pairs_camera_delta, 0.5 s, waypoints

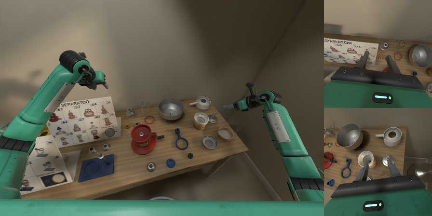R 424 -15 737, -41 14 90, 84 -32 44, 56. L -335 -114 630, -7 24 97, 99 -11 10, 56. Base. Camera 761, 0 -70 -72

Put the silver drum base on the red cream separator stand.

R: position x=-1 y=+38 z=+138 rotation rx=-7.2 ry=+12.5 rz=-0.2 | L: position x=+0 y=+0 z=+0 rotation rx=+0.0 ry=+0.1 rz=+0.0 | base forward=+0 left=+0 turn_left=+0.0
